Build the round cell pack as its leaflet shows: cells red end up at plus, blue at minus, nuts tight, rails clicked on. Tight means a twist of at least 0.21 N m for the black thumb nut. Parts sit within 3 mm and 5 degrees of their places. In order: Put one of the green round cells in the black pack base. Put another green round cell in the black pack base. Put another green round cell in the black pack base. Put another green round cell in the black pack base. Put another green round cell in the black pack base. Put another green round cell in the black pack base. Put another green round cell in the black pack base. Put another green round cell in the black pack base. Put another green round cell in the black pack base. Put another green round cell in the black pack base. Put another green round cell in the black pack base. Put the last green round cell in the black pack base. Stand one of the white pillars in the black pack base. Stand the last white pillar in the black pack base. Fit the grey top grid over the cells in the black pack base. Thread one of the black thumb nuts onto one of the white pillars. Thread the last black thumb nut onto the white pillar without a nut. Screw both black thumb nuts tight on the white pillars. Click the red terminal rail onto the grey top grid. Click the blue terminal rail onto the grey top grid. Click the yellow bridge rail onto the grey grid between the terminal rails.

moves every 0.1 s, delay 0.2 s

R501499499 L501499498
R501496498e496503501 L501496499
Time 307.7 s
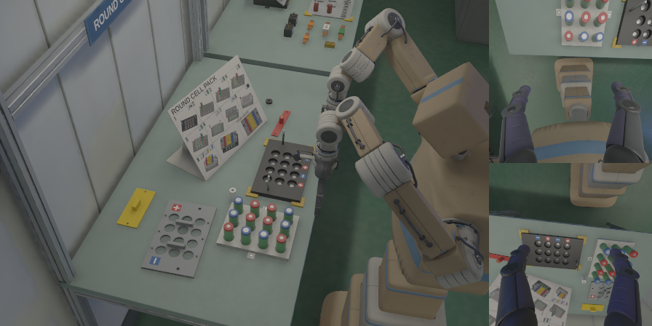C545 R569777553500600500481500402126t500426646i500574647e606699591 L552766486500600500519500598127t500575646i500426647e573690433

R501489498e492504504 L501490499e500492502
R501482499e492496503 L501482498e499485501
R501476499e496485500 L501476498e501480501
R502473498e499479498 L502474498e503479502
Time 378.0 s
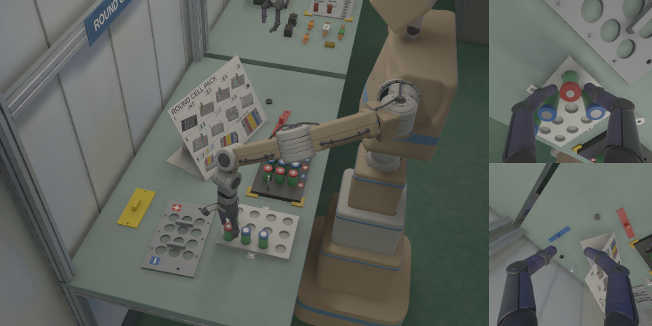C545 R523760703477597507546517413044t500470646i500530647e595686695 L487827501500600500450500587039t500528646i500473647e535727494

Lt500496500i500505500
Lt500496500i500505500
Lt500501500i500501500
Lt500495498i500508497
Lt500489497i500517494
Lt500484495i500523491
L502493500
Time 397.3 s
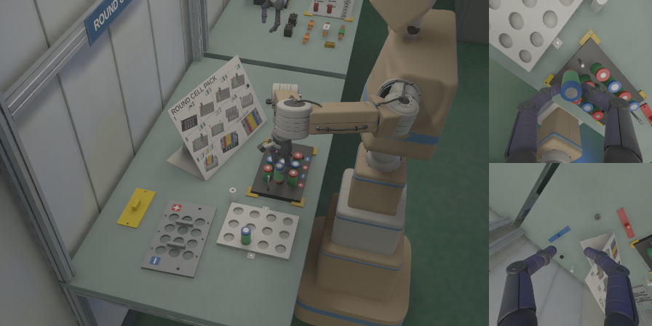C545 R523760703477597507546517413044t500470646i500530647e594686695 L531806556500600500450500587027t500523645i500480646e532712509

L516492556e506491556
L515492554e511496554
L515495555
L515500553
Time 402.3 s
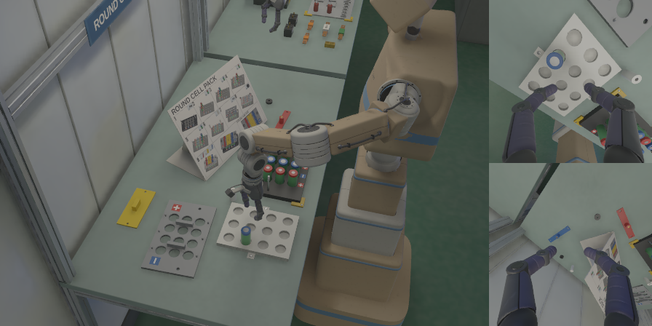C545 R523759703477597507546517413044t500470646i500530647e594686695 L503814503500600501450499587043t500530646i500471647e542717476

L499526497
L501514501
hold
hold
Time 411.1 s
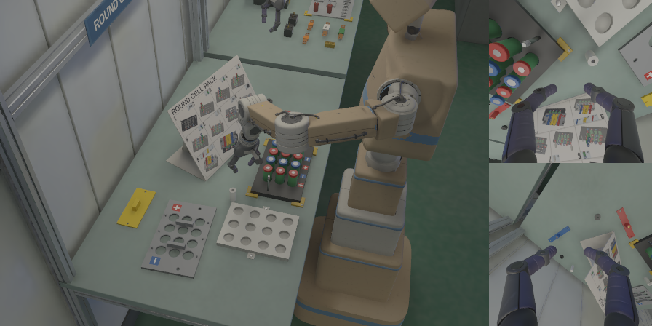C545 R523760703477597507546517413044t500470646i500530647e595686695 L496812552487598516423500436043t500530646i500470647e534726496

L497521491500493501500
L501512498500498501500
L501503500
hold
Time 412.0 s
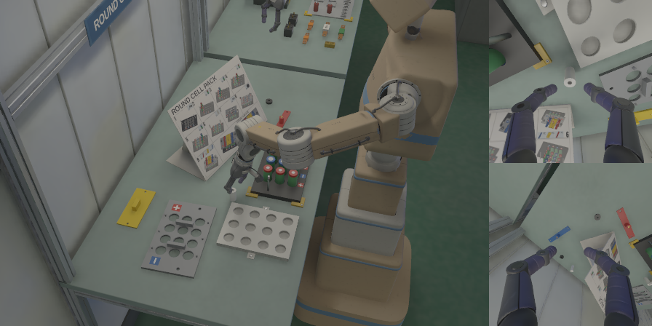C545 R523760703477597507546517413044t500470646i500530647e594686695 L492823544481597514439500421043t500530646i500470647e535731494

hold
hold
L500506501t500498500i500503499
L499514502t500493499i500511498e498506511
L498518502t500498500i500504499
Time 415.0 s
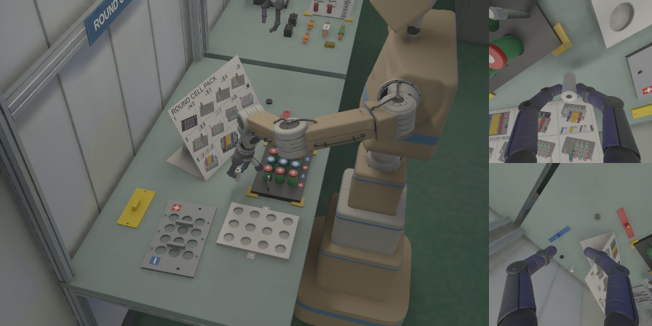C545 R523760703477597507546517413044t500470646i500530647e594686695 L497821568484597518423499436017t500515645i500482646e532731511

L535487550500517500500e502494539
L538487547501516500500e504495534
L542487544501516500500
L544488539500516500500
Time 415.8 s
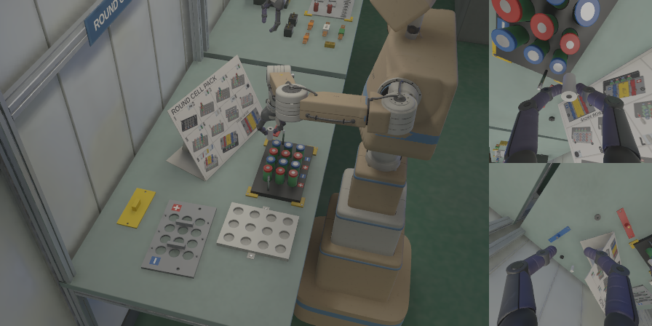C545 R523760703477597507546517413044t500470646i500530647e594686695 L531811608495597523402499480017t500515645i500482646e536726540

L513496507501504500500
L505498501501502500500
hold
hold
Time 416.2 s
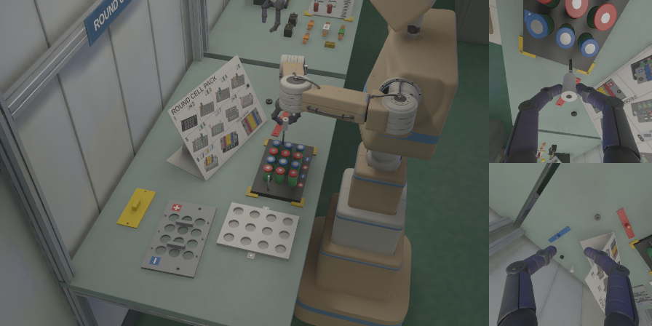C545 R523760703477597507546517413044t500470646i500530647e594686695 L538809613497597524401500488017t500515645i500482646e537725544

L501498499
hold
hold
L500498498
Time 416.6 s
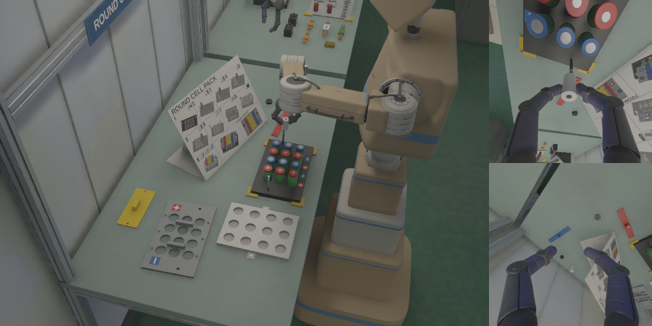C545 R523760703477597507546517413044t500470646i500530647e594686695 L538809613497597524401500488017t500515645i500482646e537725545

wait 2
L501499498
hold
L501500498
L500502498
L499504498
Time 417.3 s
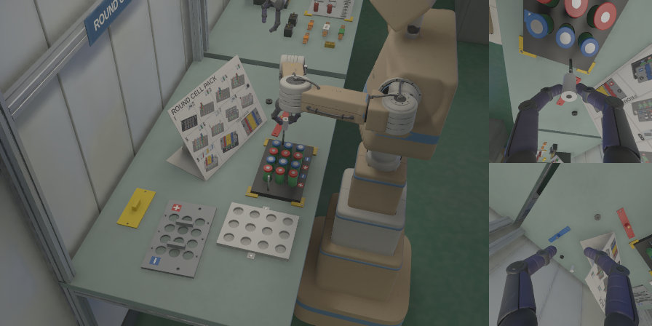C545 R523760703477597507546517413044t500470646i500530647e594686695 L538809612497597524401500488017t500515645i500482646e537725544

L500504497
L501504498
L501504498
L501503499
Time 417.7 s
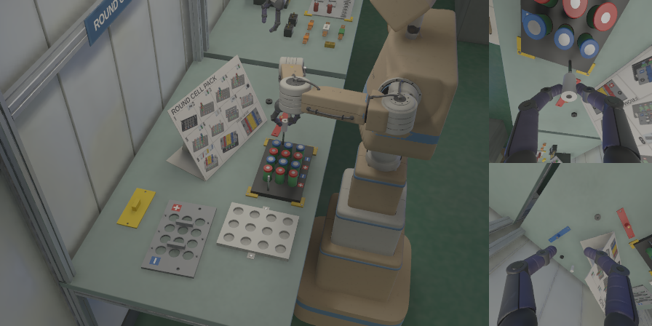C545 R523760703477597507546517413044t500470646i500530647e594686695 L537812612497597524401500488017t500515645i500482646e537727544

hold
hold
hold
L501509498
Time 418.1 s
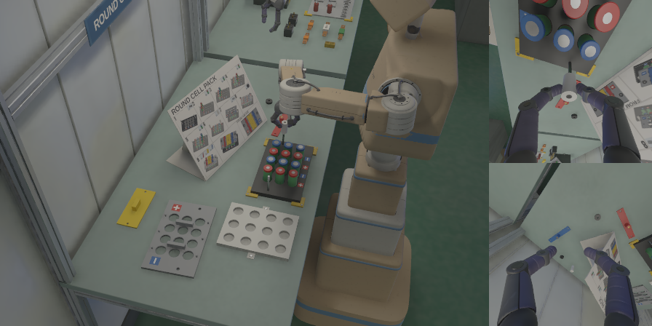C545 R523760703477597507546517413044t500470646i500530647e594686695 L537813612497597524401500488017t500515645i500482646e538727544

L501521498
L501527498
L501528499
L501523499
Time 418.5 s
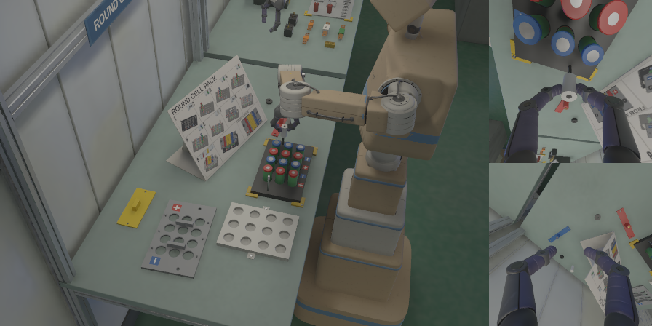C545 R523760703477597507546517413044t500470646i500530647e594686695 L537821612497597524401500488017t500515645i500482646e539733545

L501517499
L501508498
hold
hold
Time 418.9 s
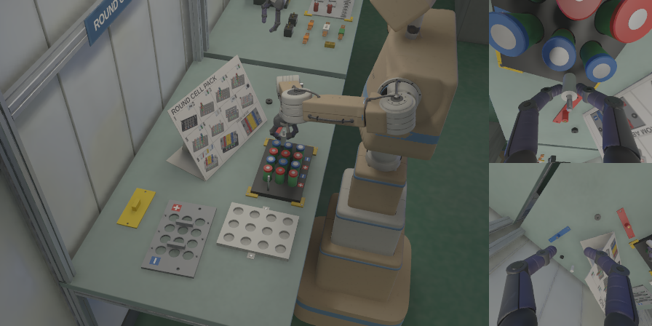C545 R523760703477597507546517413044t500470646i500530647e594686695 L537829612497597524401500488017t500515645i500482646e540738546

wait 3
L501499498
hold
hold
L501498499t500490496i500517493
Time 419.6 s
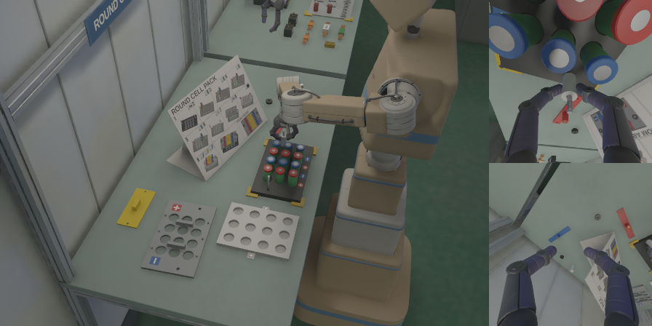C545 R523760703477597507546517413044t500470646i500530647e594686695 L537829612497597524401500488017t500515645i500482646e540738546

L501497498t500496499i500506498
L501491497t500501500i500499500
L501483494t500503500i500497500
L499470488t500504499i500495500e491479492
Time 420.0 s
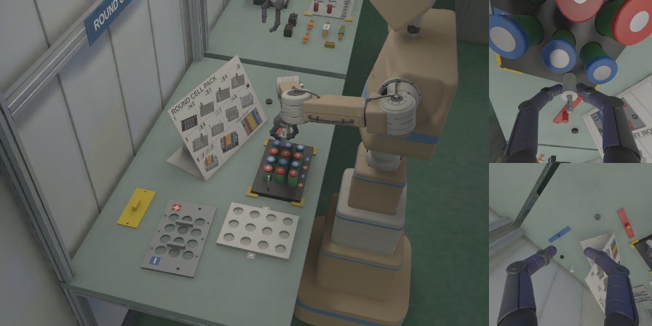C545 R523760703477597507546517413044t500470646i500530647e594686695 L537827611497597524401500488020t500517646i500481646e540737545

L494458481499499501500t500509500i500493500
L485454471498499502500t500507500i500496500
L477457463497499503500
L475458458496499503500
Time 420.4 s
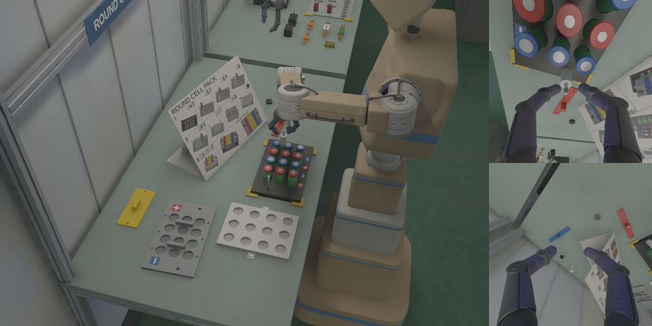C545 R523760703477597507546517413044t500470646i500530647e594686695 L534812604495597523401498487033t500524646i500475646e535726537

L478458456495499503500
L483457454495499504500e499458469
L487457452495500504500e504450466
L493458451496500504500e509453465
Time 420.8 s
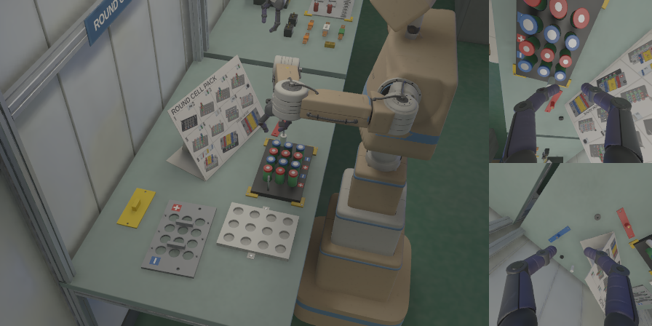C545 R523760703477597507546517413044t500470646i500530647e594686695 L524794585488598518401491485034t500525646i500475646e532711522

L498458450496499503500e513458462
L501457448495499503500e519457462
L504460449495499503500e523463463
L506460450496499504500e527466462
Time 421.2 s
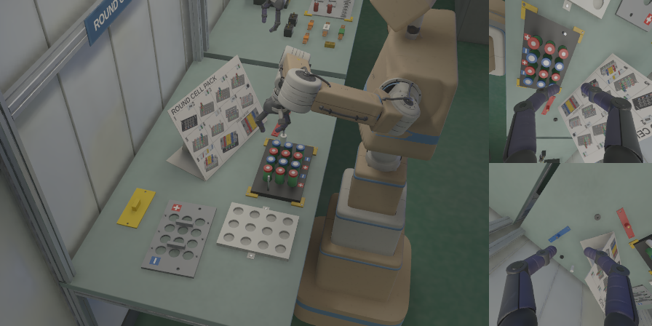C545 R523760703477597507546517413044t500470646i500530647e594686695 L522774561481598511403483486034t500525646i500475646e538691505

L507462453496499503500e529471464
L506469462496500502500e526478473
L504479474497500501500e519485484
L502489487e510491494
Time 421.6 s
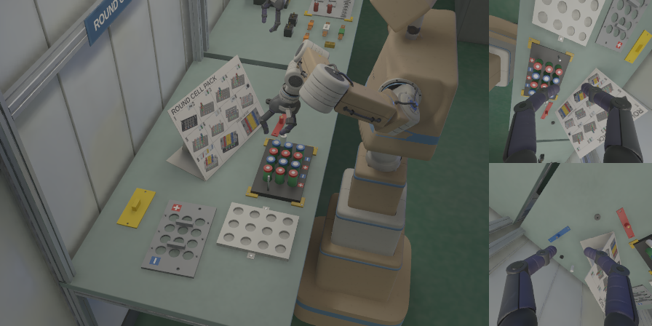C545 R523759703477597507546517413044t500470646i500530647e594686695 L524761544477597508404478486034t500525646i500475646e550679488

hold
hold
L502498500
hold
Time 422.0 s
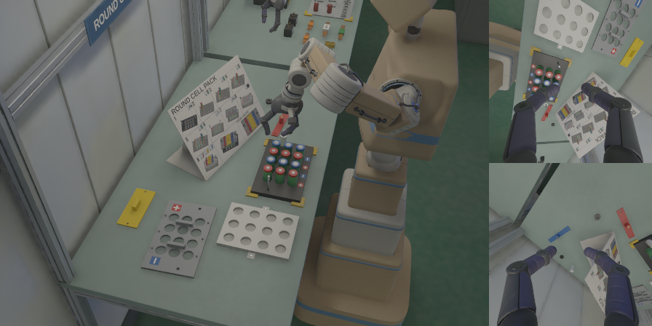C545 R523760703477597507546517413044t500470646i500530647e594686695 L524759541477597506404478486034t500525646i500475646e553676486

B500499504
B501499512
B502499522
B503498531
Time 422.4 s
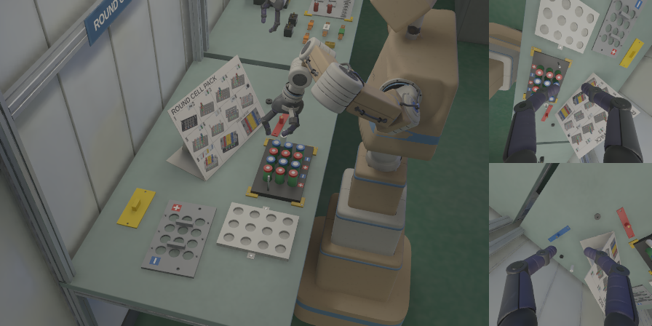C545 R521760701477597506548517414044t500470646i500530647e592686695 L525759540476597506404478484034t500525646i500475646e555676485

B503498539
B504498546
B504497553
B505496562
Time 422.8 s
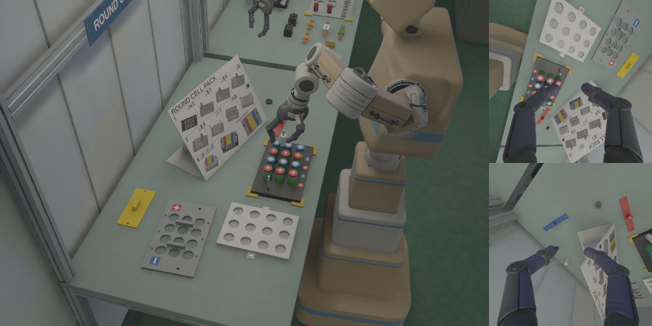C545 R504760687476597503559517421044t500470646i500530647e579686691 L530759528476597502407478471034t500525646i500475646e565676479

B505496566
B506496572
B506496576
B507496578
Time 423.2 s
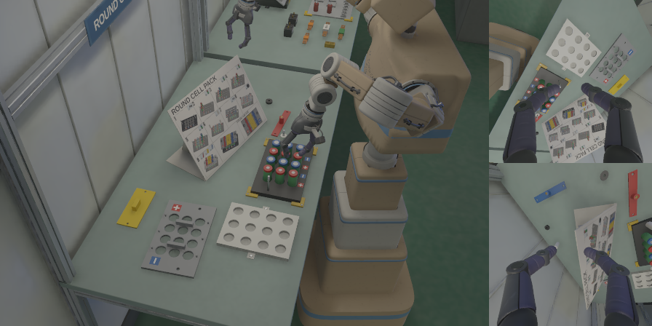C545 R486760666476597499572517433044t500470646i500530647e556686681 L539759513476597498413478455034t500525646i500475646e585676471

B507496582
B507496583
B506495580
B506495579
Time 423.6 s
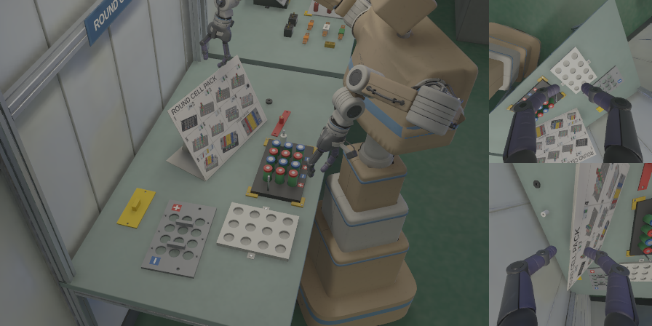C545 R466760626477597493588517455044t500470646i500530647e531686663 L559759494477597492429478433034t500525646i500475646e611676466

B507496577
B507496575
B506496570
B505497565
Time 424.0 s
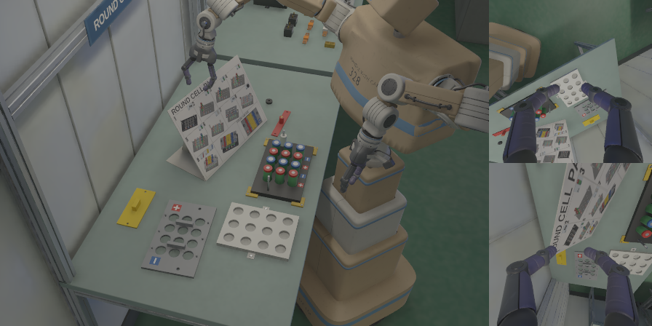C545 R457760590480597488596517476044t500470646i500530647e512686640 L578759483480597487446478419034t500525646i500475646e636676467

B504497560
B504497554
B504497545
B503498537
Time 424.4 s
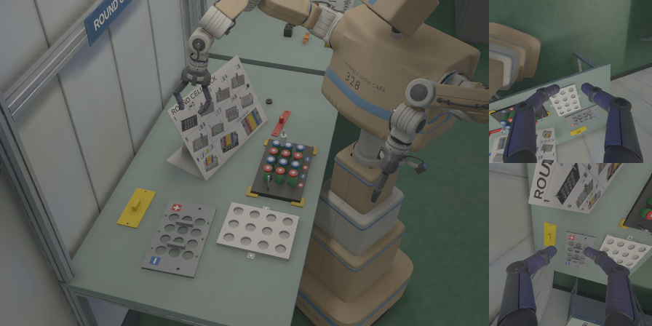C545 R457759562482597484598517493044t500470646i500530647e502686620 L595759478482597483461478411034t500525646i500475646e655676473

B502498529
B502499521
B501499512
hold
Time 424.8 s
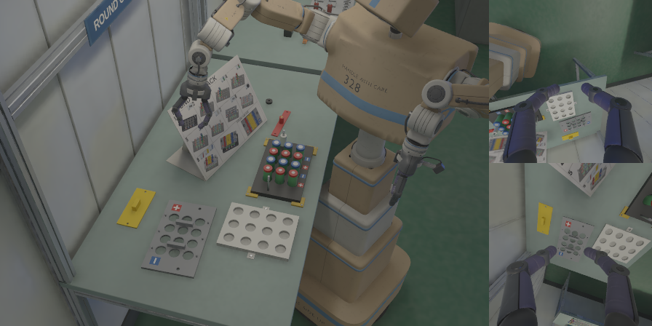C545 R458760549483597483599517501044t500470646i500530647e498686609 L603759476484597482469478408034t500525646i500475646e664676477

hold
hold
hold
hold
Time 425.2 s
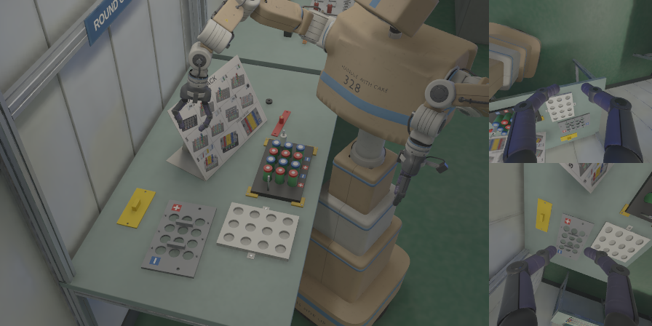C545 R458760549483597483599517501044t500470646i500530647e498686609 L603759476484597482469478408034t500525646i500475646e665676477

R496500512501498500500t500504500i500496500
R490501525502496500500t500506499i500490498
R483501540504494500500t500503500i500497500
R479501550506492501500t500508498i500488497
R476500554507490502500t500499501i500502501
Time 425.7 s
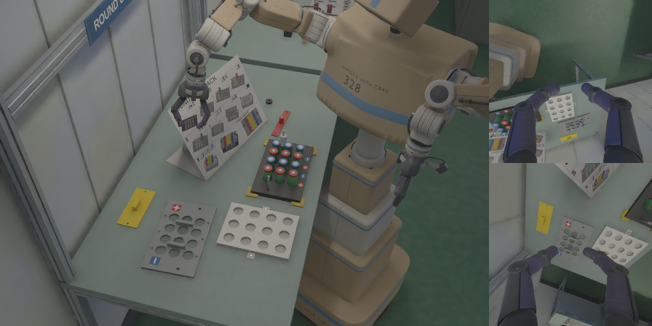C545 R454760558484598485598517507033t500474645i500524646e496686615 L603759476484597482469478408034t500525646i500475646e665676477

R475498554507488504500i500503501
R475497554508487507500
R476496554509487510500e496505529
R477499554508486510500e495510533
